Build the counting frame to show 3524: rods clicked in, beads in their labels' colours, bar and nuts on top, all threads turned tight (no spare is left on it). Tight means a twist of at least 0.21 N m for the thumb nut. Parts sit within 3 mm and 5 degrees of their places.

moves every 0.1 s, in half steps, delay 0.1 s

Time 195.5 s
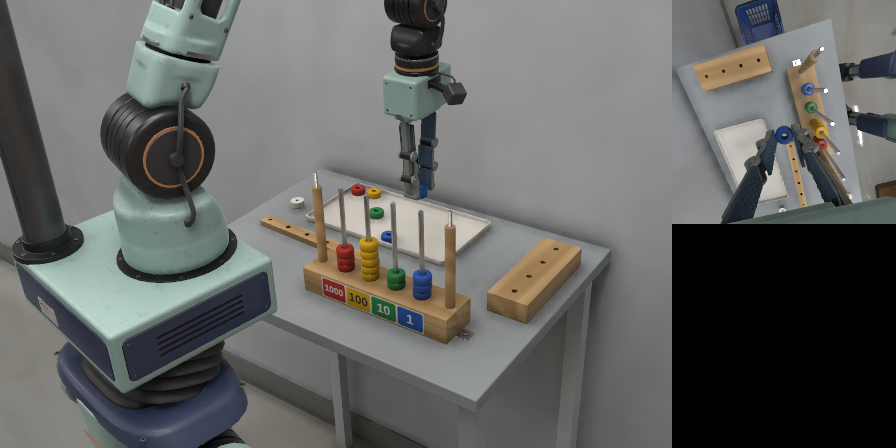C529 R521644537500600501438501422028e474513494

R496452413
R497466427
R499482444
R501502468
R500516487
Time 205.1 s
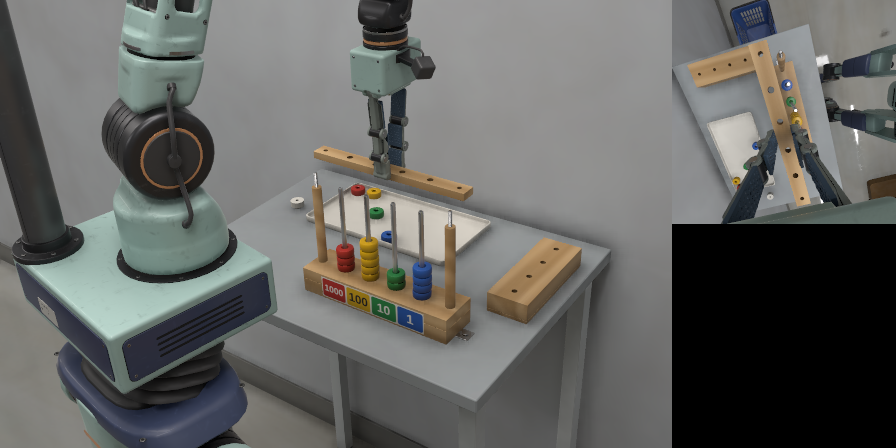C529 R510635537500600500438500422025e464509488

hold
hold
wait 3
R493500492500498500500
R487500484
R482500475
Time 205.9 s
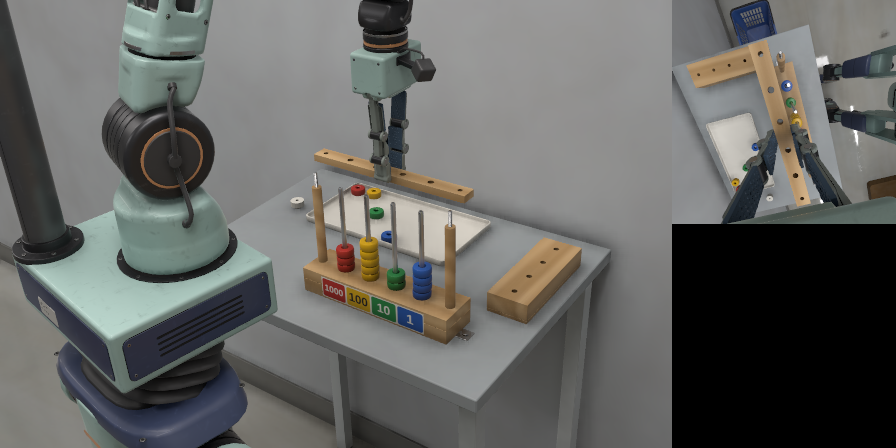C529 R509636536500600500438500421025e462508487

R479502473
R485506481
R493508490
R498508496
hold
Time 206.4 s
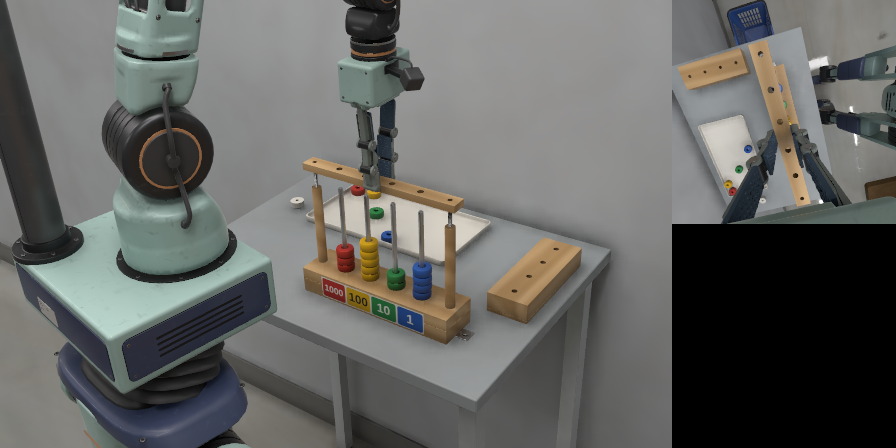C529 R505637531500600500438500421025e460507486

hold
hold
R500502500
R500506500499498498500
R500508500
R500510500500500500500
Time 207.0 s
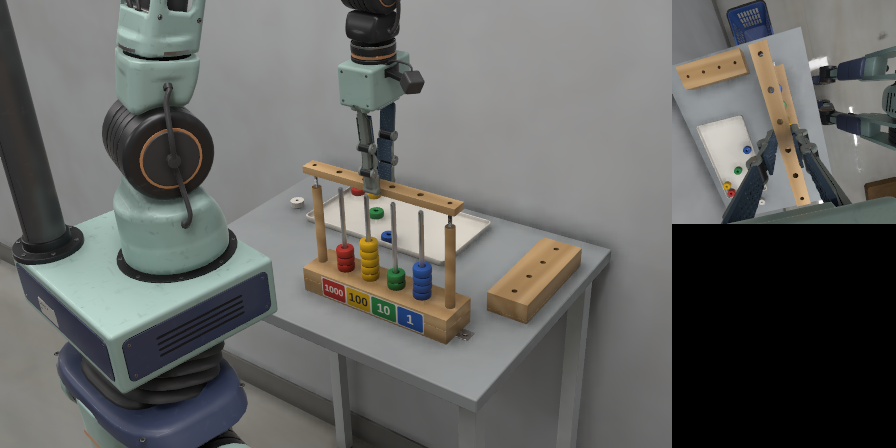C529 R505638531501600500439500421025e460508486

R500510500
R500510500
R500510500
R500510500
R500510500
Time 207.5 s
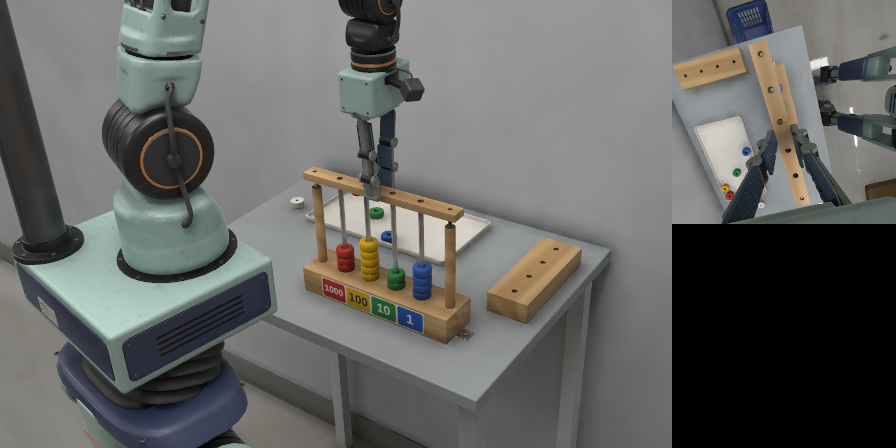C529 R506641531500600500439500421025e462508487

R500510500
R500510500
R500510500
R500510500
R500510500
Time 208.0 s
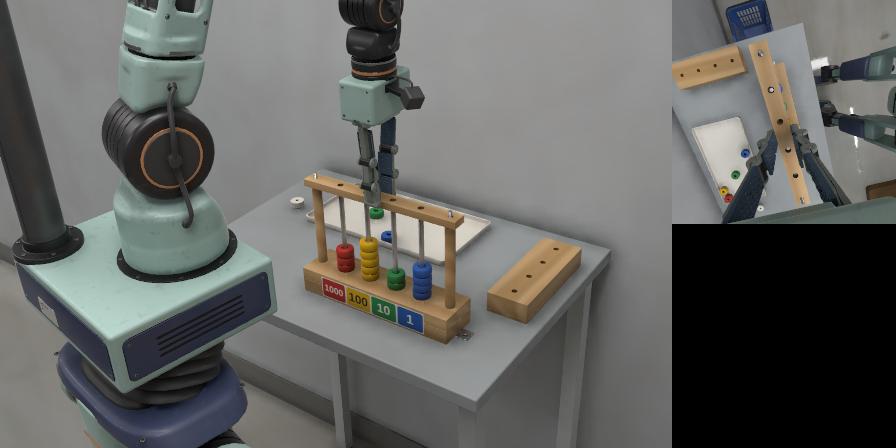C529 R506644531500600500439500421025e464509489

R500508500
R500500500
hold
hold
hold
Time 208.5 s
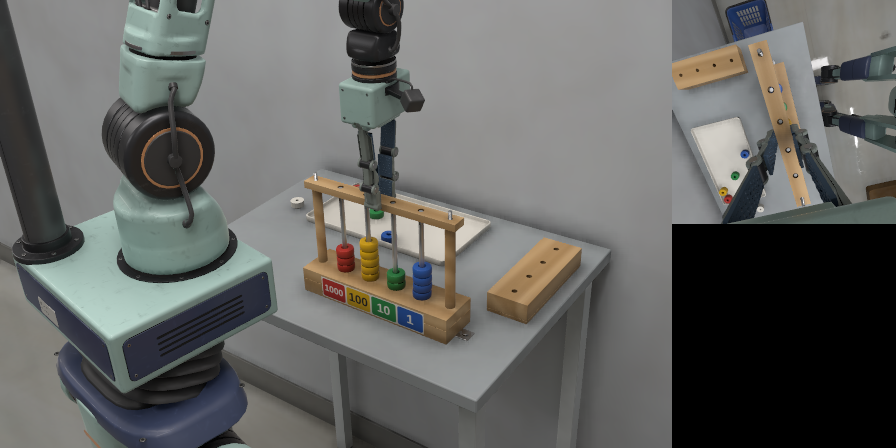C529 R506644531500600500439500421025e464509489

hold
hold
R500500500500500500517
hold
hold
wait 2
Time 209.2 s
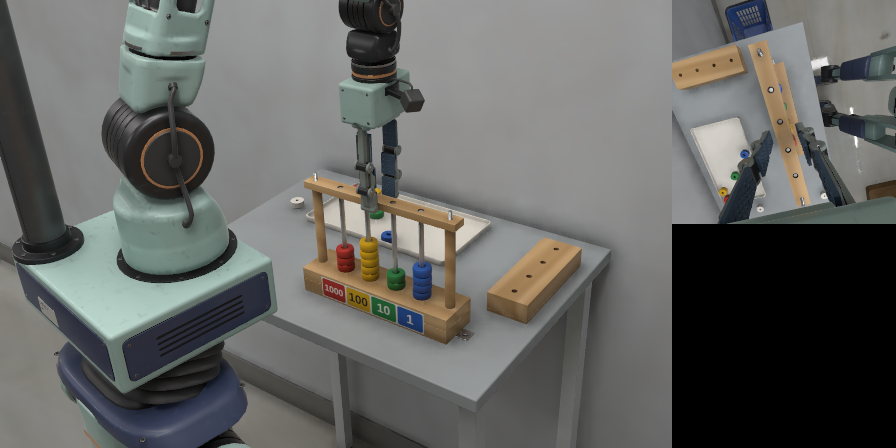C529 R505644531500600500439500421042e464509489

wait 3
R500486500
R498472501
R488458504500496500500
R474452512500492500500
R449466528500486500500
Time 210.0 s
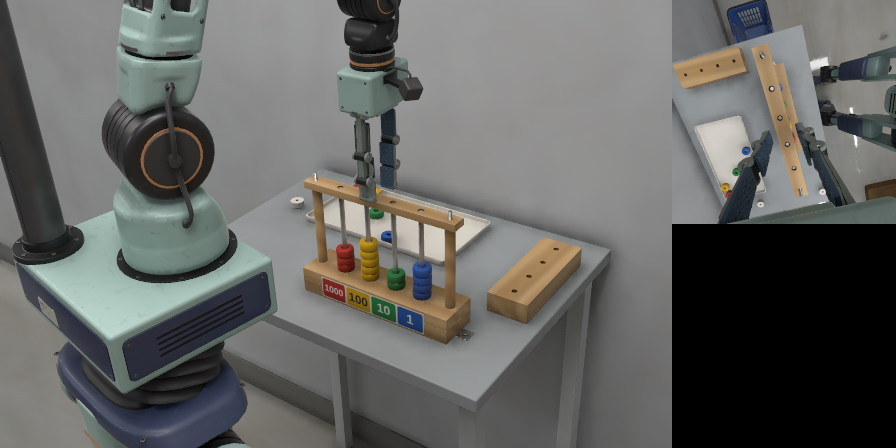C529 R504637532501600500440500420042e457507485

R423488542500478500500
R407500548500472500500
R404500549500472500500
R400500551499472503500
R400502551499470503500
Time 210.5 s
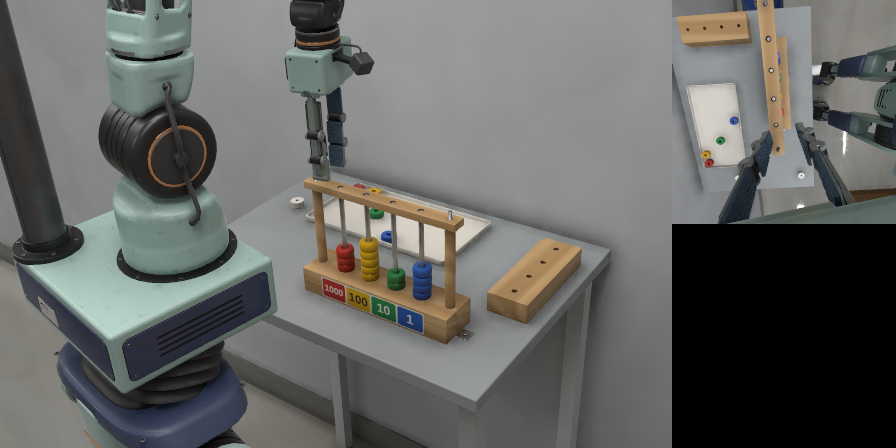C529 R481634543501600500460500408042e450506486

R404506549501470502500
R404514549501470502500
R408528549501470502500
R414544546501470502500
R421560543501470502500
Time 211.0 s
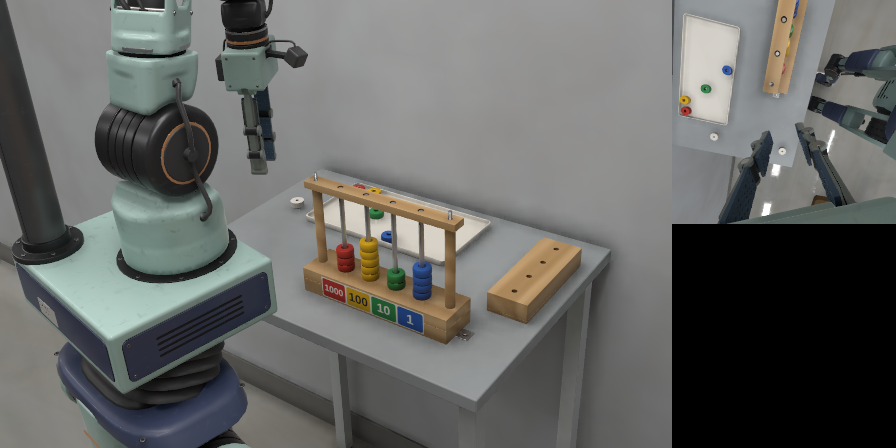C529 R455639557501600499488500401042e452508497

R428572539501470502500
R435582535501470502500
R438584533504470503500
R439586530504470503500e496552590
R442586531503472501500e487558589
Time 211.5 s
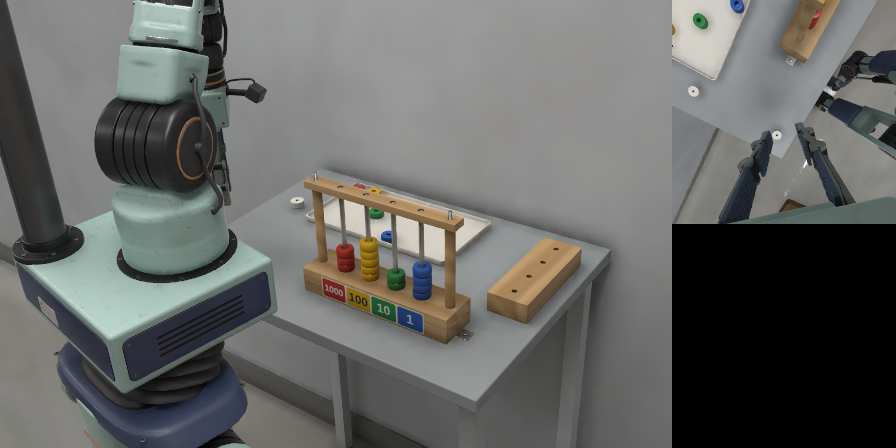C529 R436660567501600500516499401042e454520522

R454586525501480502500
R470582516501486502500
R486562508
R497538504
R503518501502500499500
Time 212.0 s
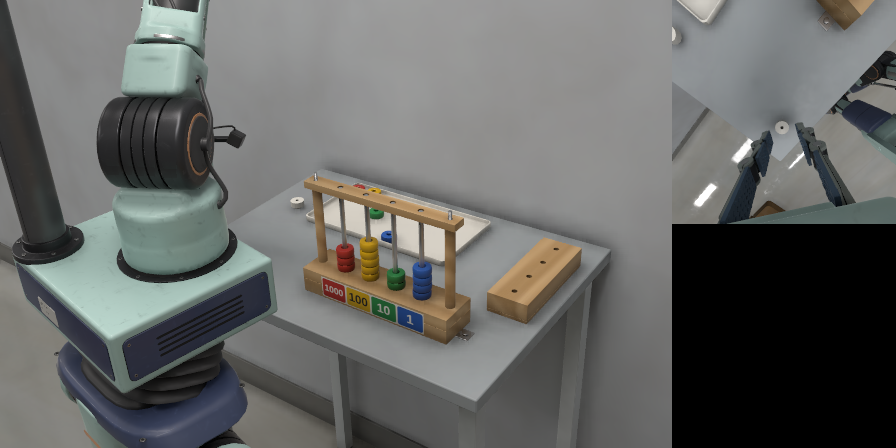C529 R427680572500600499530499405042e449533538

R502504499502500499500
hold
hold
hold
R501508502
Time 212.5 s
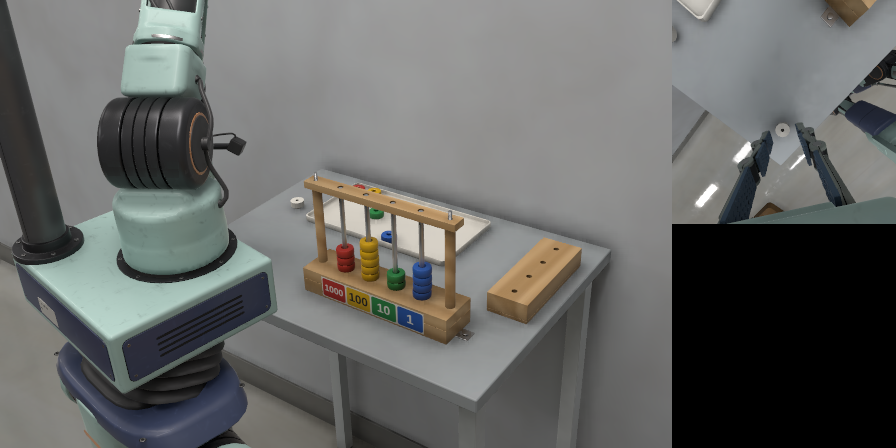C529 R427682572500600500530500405042e448533538

R498516501
R496528502
R496534502
R497530499
R498522501
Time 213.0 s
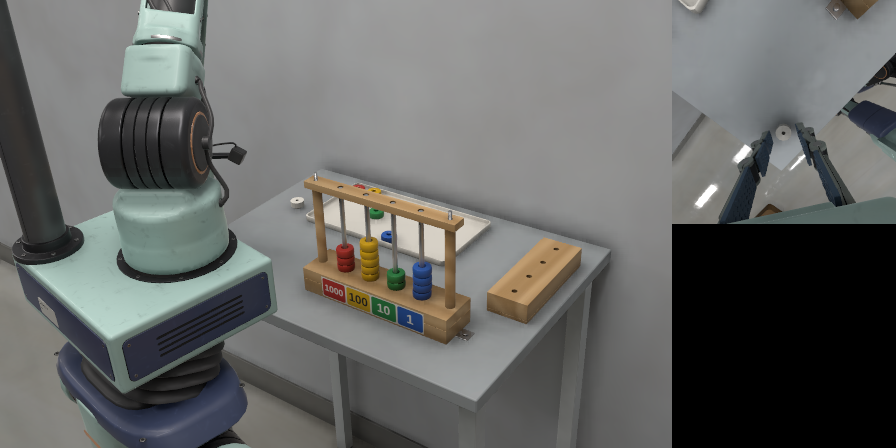C529 R427688572500600500530500405042e445538543

R500510500
hold
hold
R500500500500500500473
hold
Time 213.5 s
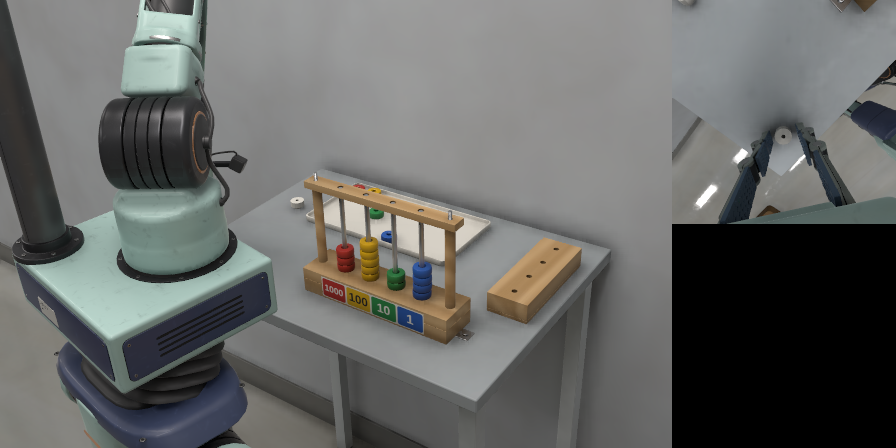C529 R427690572500600500530500405042e445539544

hold
hold
hold
hold
hold
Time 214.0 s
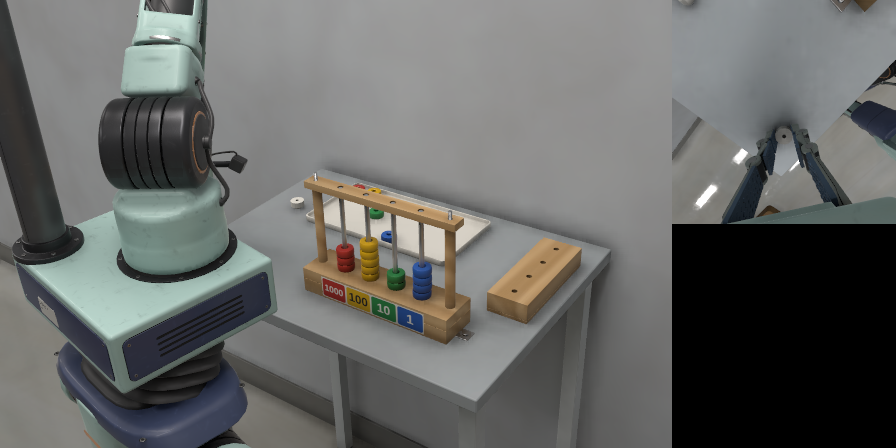C529 R427690572500600500530500405026e445539544

hold
R500488500500496500500
R500472500500494500500
R505450497500488500500
R515432490500480500500
R533424480500474500500e556450440
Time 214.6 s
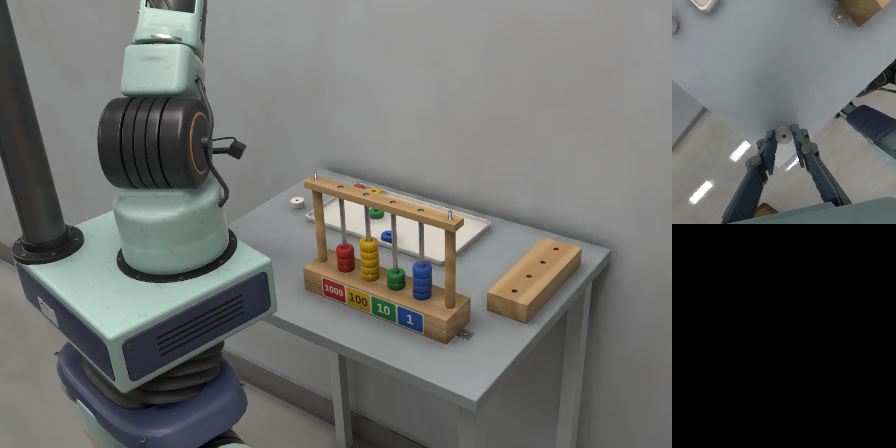C529 R428680571501600501539500408026e449532537

R550424471498470501500e567450430
R561426465498466501500e563452423
R564428463498466501500
R566430462498468501500
R566432462497468499500
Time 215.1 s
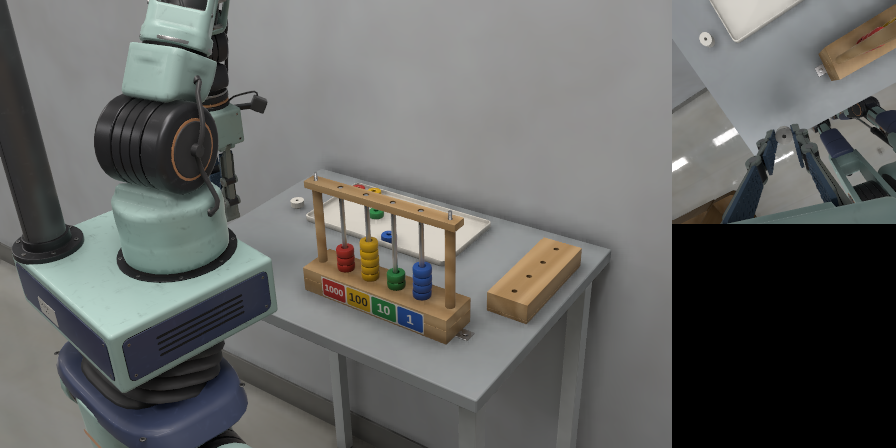C529 R444659562500600501565501424026e464518514

R564432463497468499500
R563430461498466501500
R564428463498466501500
R566432462497468499500
R569440460497466499500
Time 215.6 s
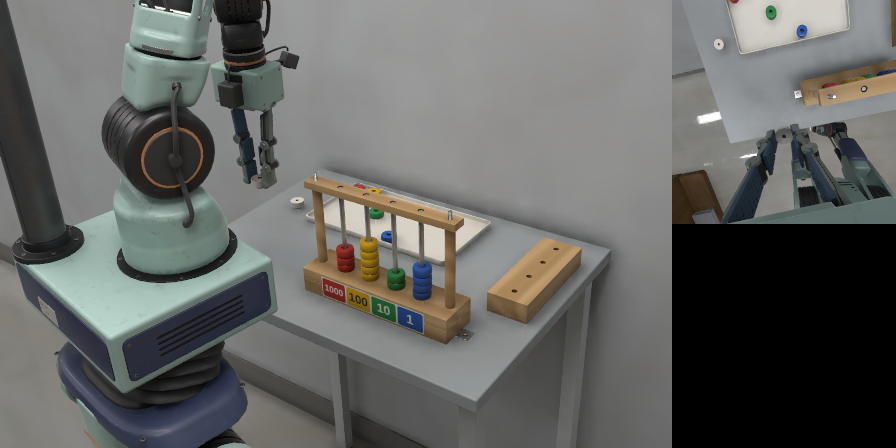C529 R461640552500600501585500447026e461508489

R572452457498466501500
R571470459500470500500
R561488465500476500500
R540504476497486499500
R519514490499494498500
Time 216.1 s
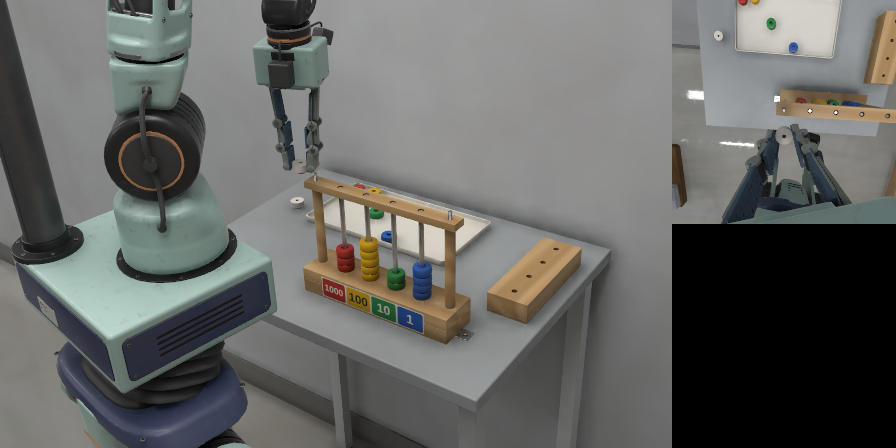C529 R478634542500600500595500469026e453506481

hold
hold
R500500500
hold
hold
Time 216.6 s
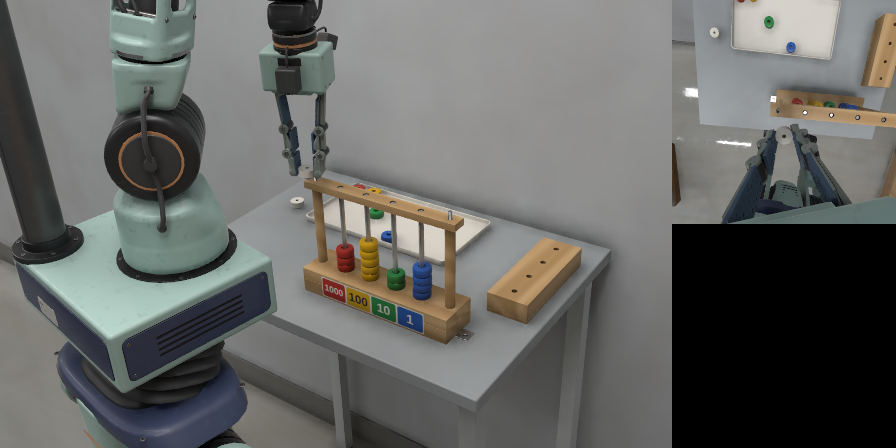C529 R478635542500600500595500470026e455506481

hold
hold
R502500512
R507502526
R513504536
R513504541
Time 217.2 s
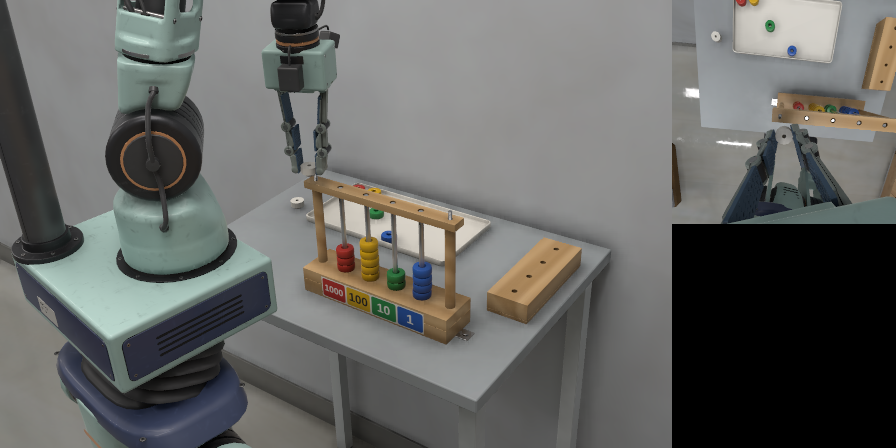C529 R480636547500600500595500470026e461507483

R509508529
R503514514
R500516504
R500514500
R500514500
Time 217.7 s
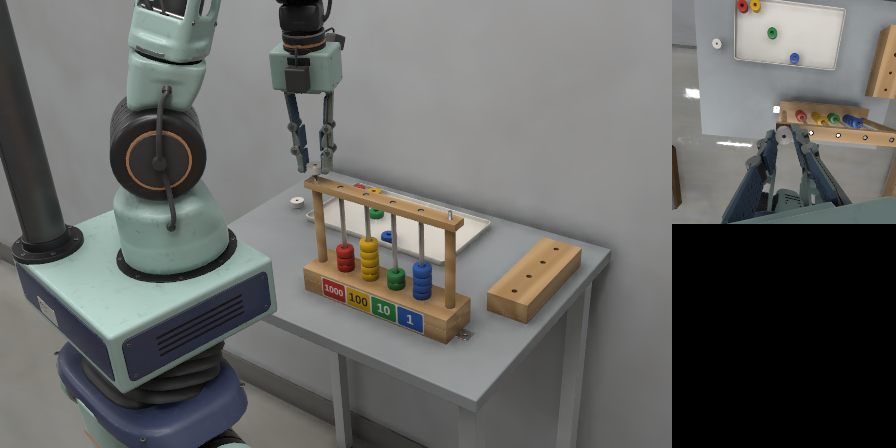C529 R481639551500600500595500470026e468510487

R500510500e517506502
R502506499e513506500
R503504501e505504502
hold
hold
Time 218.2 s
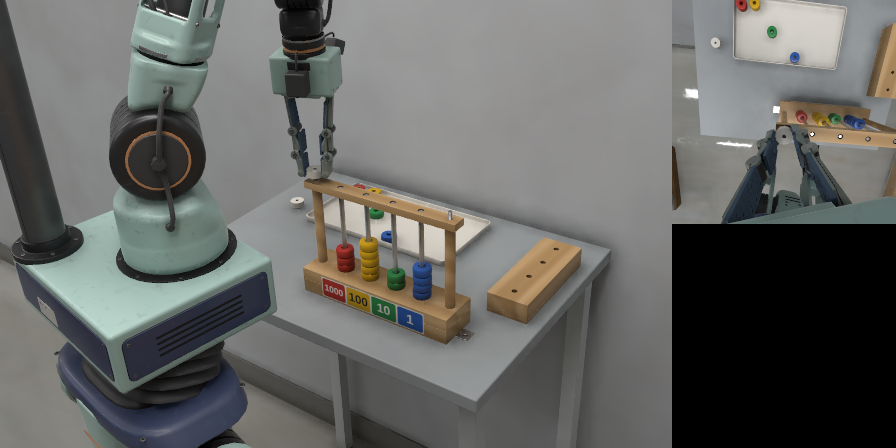C529 R481640550500600500595500470026e470511487

R503504501500544500500
R503504501500588500500
R503504501500602500500
R501504502500606500500
R501504502500608500500
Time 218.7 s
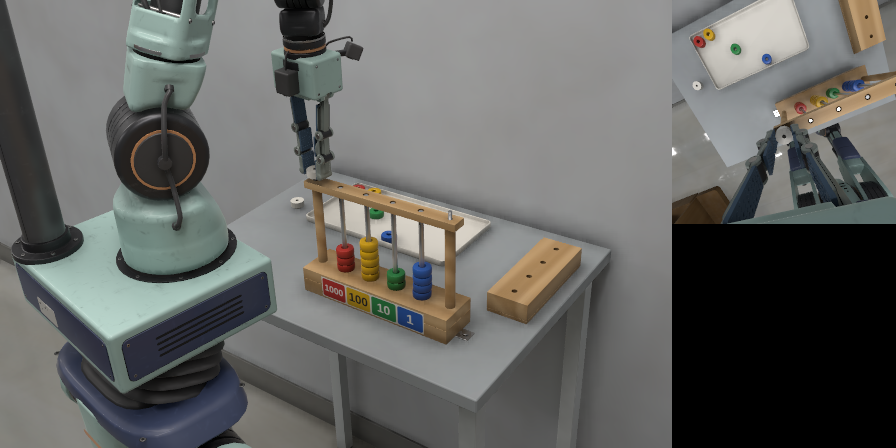C529 R481640550500600500553500415026e465509489

R501504502500606500500
R501504502500604500500
R501504502500606500500e491500505
R501504502500608500500
R501504502500608500500
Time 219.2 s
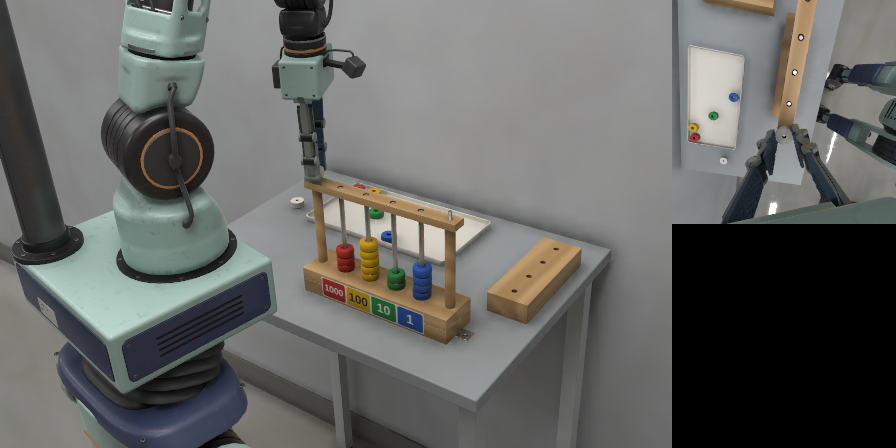C529 R481640550500600500458500409026e461509491

R501502502499604498500
R501502502501606497500
R501502502502606499500
R502502504500600500500
R502502504500562500500
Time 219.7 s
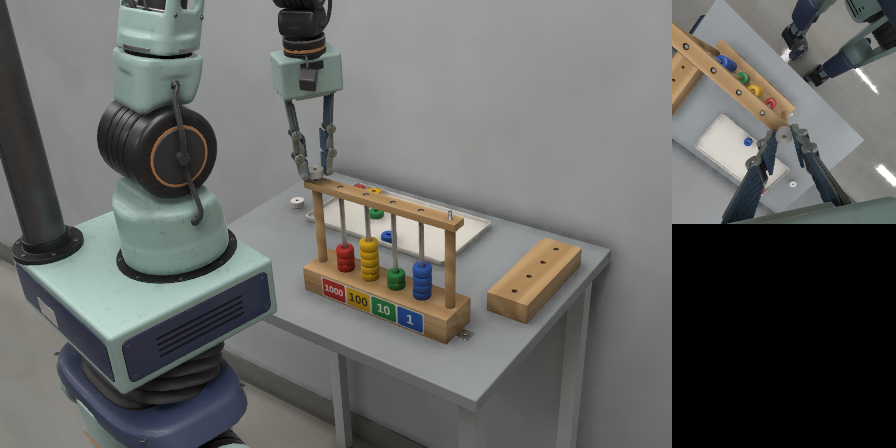C529 R481640550500600500401500483026e457508492

R502502504502522499500
hold
R502502504500502500500
hold
hold
